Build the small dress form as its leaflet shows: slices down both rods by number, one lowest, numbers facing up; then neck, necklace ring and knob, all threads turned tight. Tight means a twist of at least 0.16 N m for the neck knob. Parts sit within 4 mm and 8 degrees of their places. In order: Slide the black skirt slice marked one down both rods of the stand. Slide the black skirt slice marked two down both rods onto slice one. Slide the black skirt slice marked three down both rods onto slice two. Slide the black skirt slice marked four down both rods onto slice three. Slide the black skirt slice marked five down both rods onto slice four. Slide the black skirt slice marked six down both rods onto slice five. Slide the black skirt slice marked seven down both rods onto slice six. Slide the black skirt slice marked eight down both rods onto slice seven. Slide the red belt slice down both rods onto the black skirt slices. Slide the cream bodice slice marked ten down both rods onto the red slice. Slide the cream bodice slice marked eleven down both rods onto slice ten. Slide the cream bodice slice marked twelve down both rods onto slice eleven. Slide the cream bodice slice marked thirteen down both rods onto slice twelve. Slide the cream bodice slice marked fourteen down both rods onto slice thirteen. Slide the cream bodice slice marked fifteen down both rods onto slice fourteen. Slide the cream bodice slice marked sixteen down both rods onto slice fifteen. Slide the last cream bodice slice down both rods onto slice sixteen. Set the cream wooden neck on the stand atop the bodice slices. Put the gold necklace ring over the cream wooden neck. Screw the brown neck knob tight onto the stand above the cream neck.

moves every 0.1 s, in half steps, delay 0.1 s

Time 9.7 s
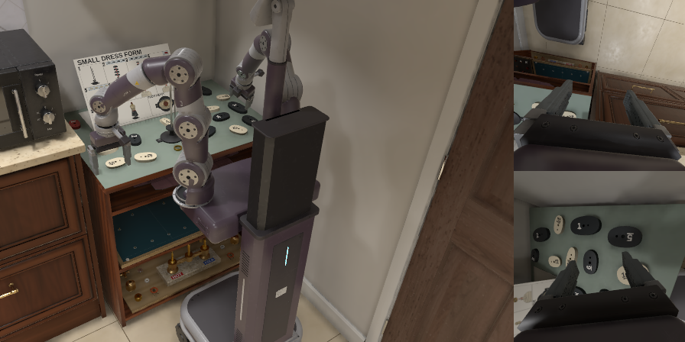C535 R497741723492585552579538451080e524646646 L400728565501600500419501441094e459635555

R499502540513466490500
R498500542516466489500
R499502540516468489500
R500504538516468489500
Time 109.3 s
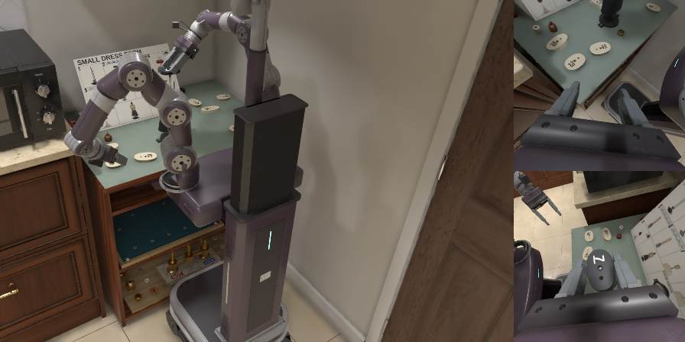C535 R427693683441569458442499581049e505643656 L396737591523570568595500468069e424643563

hold
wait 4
R501498498502500501500
R498498496503500502500
R500502497
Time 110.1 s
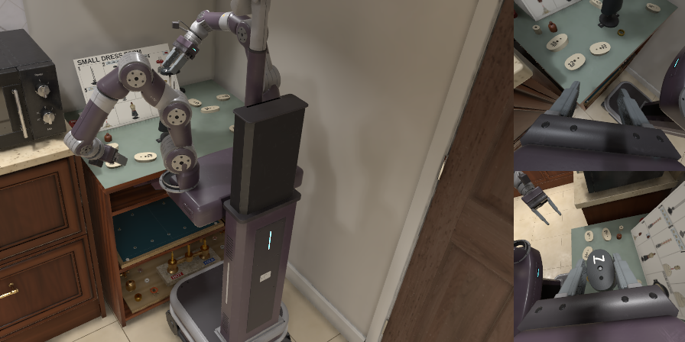C535 R427693683440569459441498581049e505643656 L396737591523570568595500468069e424643563

R501506498
R503510500
R503512500
R503508500
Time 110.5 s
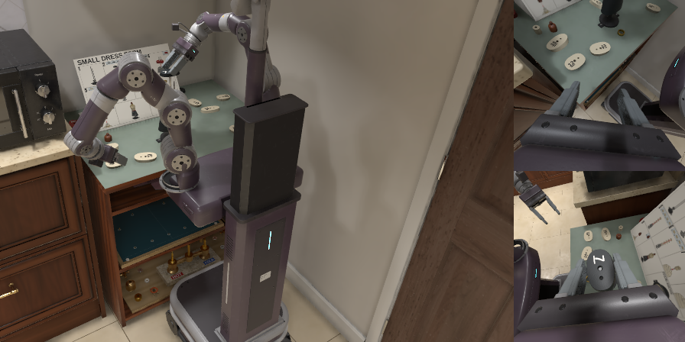C535 R426695683440569459441497581049e505642655 L396737591523570568595500468069e424643563

hold
hold
hold
R501510498
R501524498
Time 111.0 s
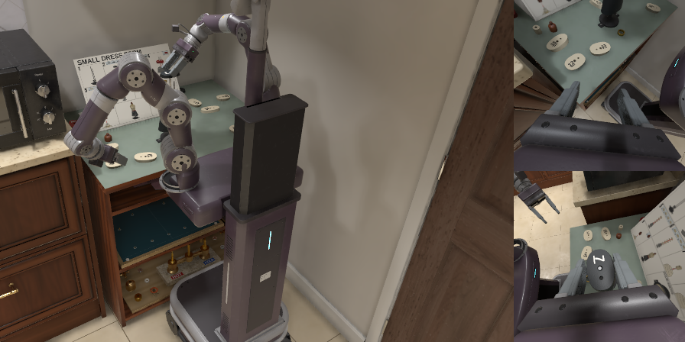C535 R426695683440569459442497581049e505643656 L396737591523570568595500468069e424643563

R504534498
R504538498
R503548500
R503558500
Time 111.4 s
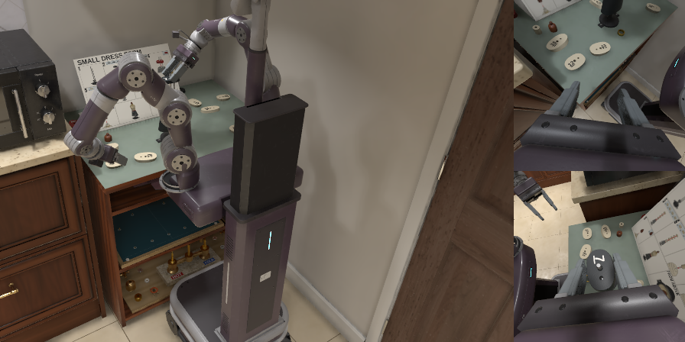C535 R426702683440569459442497581049e504643657 L396737591523570568595500468069e424643563

R504574498
R504588498
R502594497
R502592497
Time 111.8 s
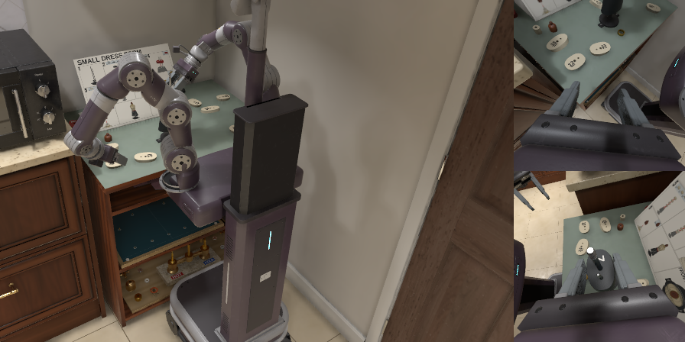C535 R426718683440569459441497581049e501647660 L396737591523570568595500468069e424643563

R504568498
R504544498
R502522497
R502510497500500500517
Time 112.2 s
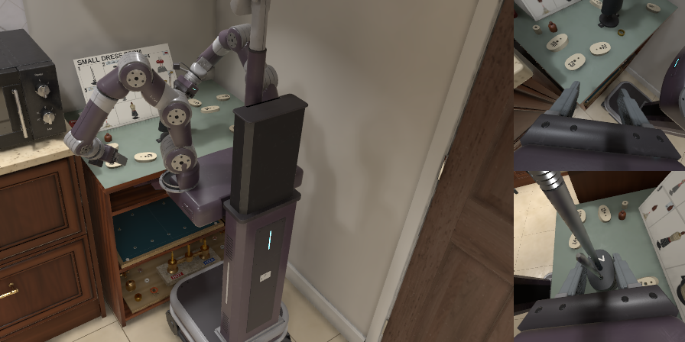C535 R426734683440569459442497581049e497652665 L396737592523570568595500468069e424643563

hold
hold
hold
hold
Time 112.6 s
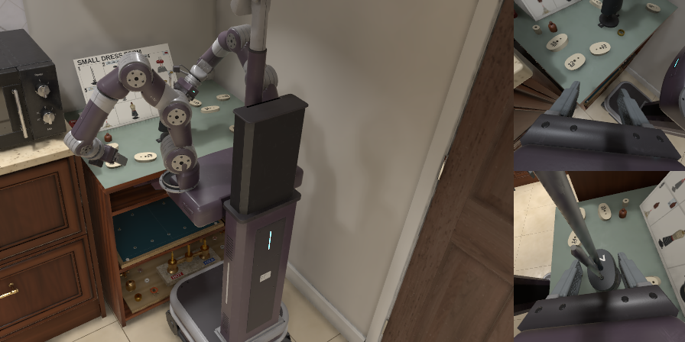C535 R426735683440569459442497581066e496653666 L396737591523570568595500468069e424643563

hold
R515484507
R526472515
R538462522500502500500
R550456526500506500500
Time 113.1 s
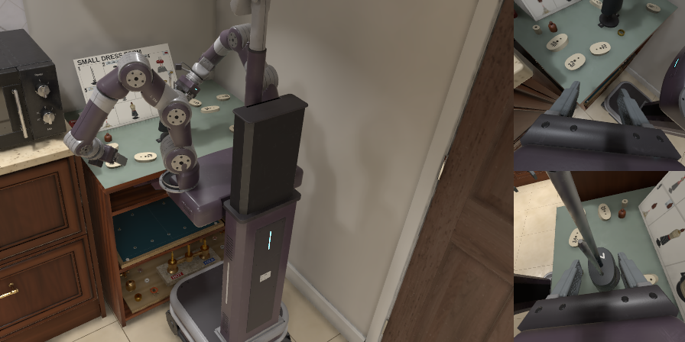C535 R429733684440569459442497581066e498651666 L396737591523570568595500468069e424643563

R568460527500514497500
R580468527501524493500
R586476523502530491500
R584482519500532490500
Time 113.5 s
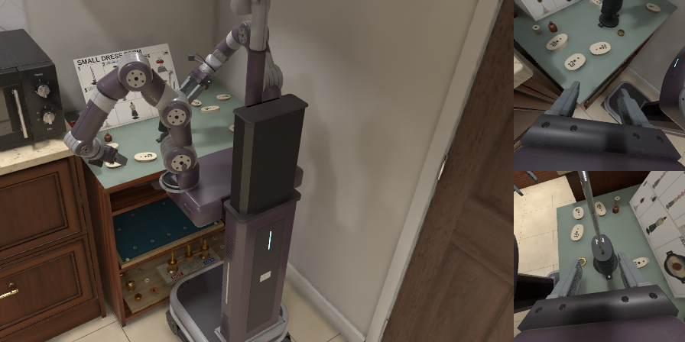C535 R442725690437570466451498587066e508645662 L396737591523570568595500468069e424643563

R582488515500530490500
R580492514500532490500
R580492514500532490500
R576492513503530490500
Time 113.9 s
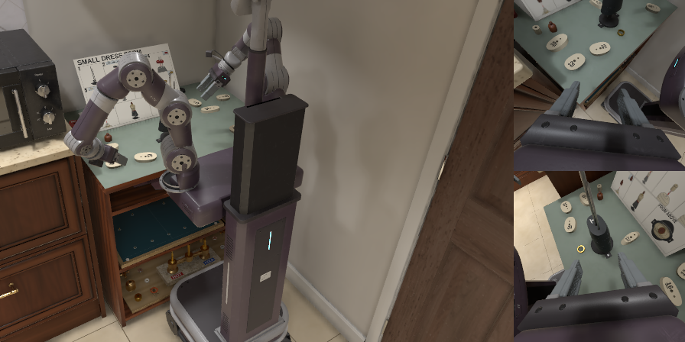C535 R460722694435574481473500596066e518640653 L396737591523570568595500468069e424643563

R557496509502522491500
R538498507499516494500
R536498505501514496500
R541496506502516494500
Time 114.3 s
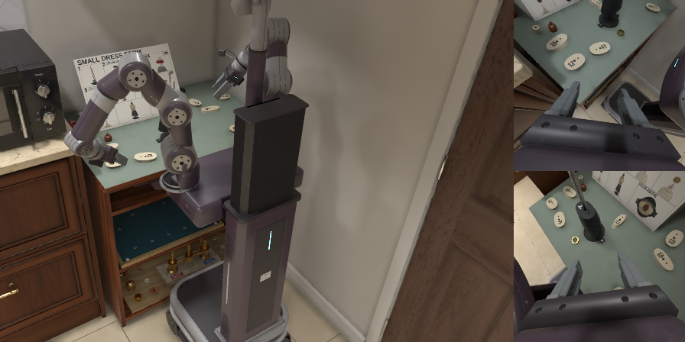C535 R472721697437577493490500599066e523637646 L396737591523570568595500468069e424643563

R530496503501512496500
hold
hold
hold
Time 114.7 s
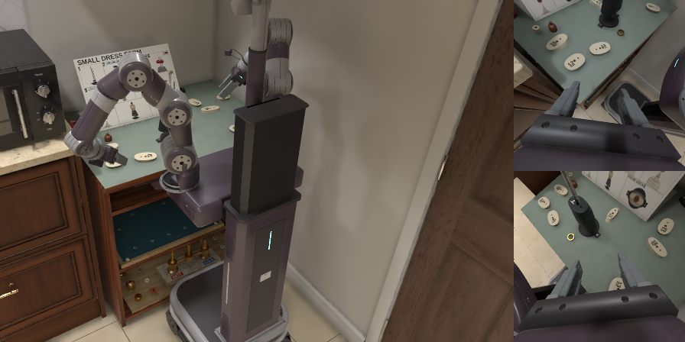C535 R478720697438579499498500600066e525636643 L396737591523570568595500468069e424643563

R502500501
hold
B499500506
B496500516
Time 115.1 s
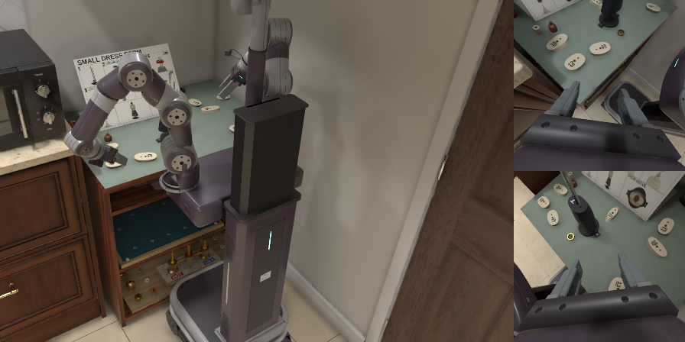C535 R478720698438579499498500600066e525636643 L396737591523570568595500468069e424643563

B493500528
B491500539
B488500549
B486500558
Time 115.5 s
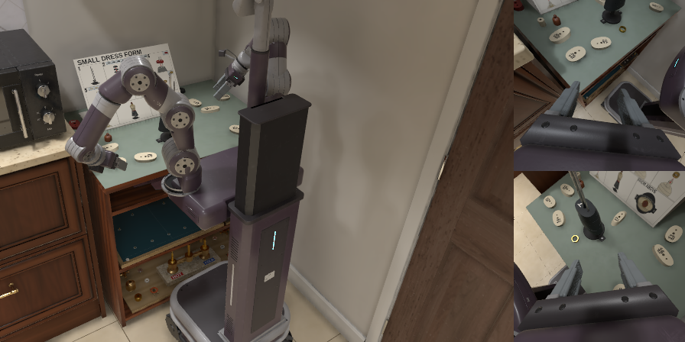C535 R471720694439579494490500600066e522636643 L397737582518570569597500475069e428643556

B484500566
B483500572
B482500576
B481500579
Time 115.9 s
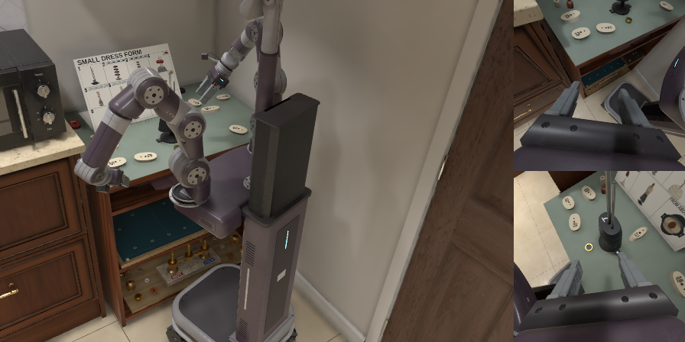C535 R455720681441579483471500596066e516636641 L404737557504570572600500494069e439643538

B480500580
B481499579
B482499576
B483500571
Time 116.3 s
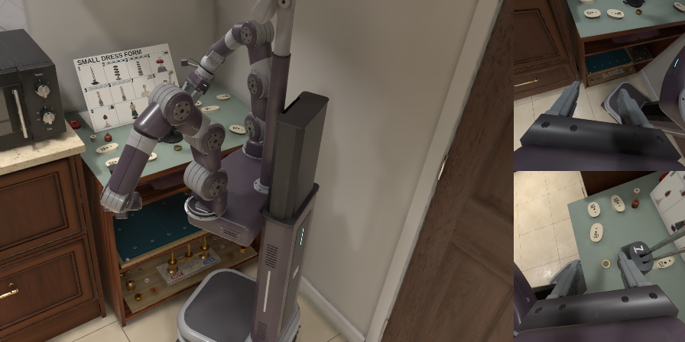C535 R440720662447579469450500587066e508636637 L419737530487570571598500517069e458643519

B485500563
B486500557
B488500548
B491500537
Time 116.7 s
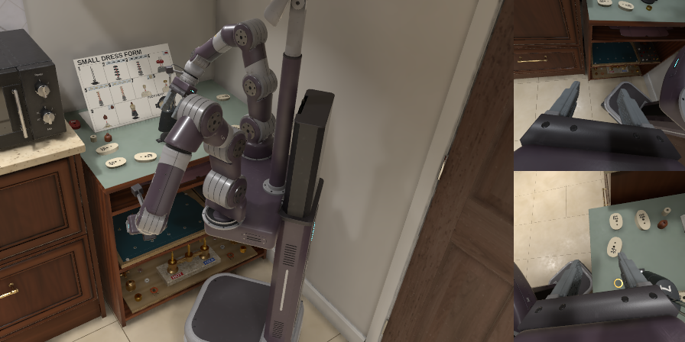C535 R431720644454579460434500575066e502636633 L436737510474570567593500536069e476643507

B494500525
B497500513
B499500507
B500498510
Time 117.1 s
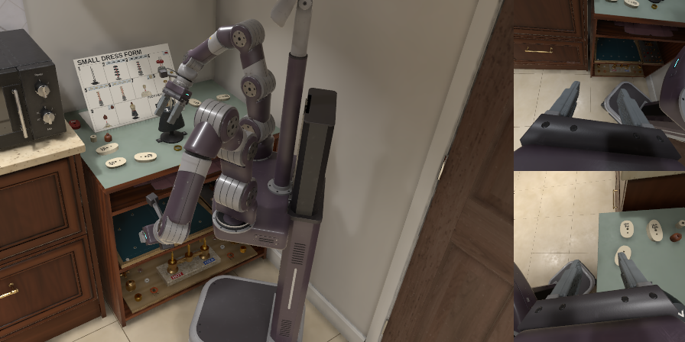C535 R428720636457579456428500570066e500636631 L445737503468570565590500544069e484643503

B501495521
B501491533
B501489544
B501487553
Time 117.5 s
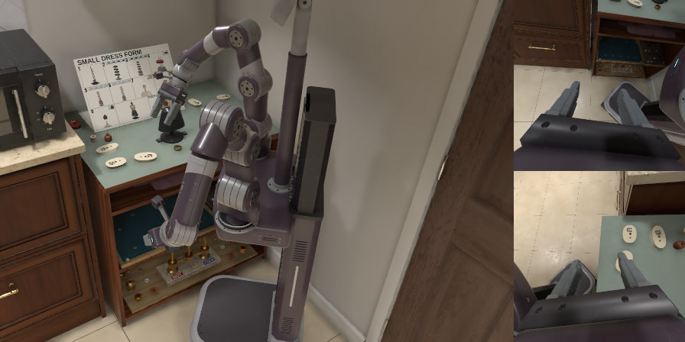C535 R424720632460579453424500565066e497636631 L449737500465570563587500549069e489643503

B502485562
B502484568
B502482573
B502481577
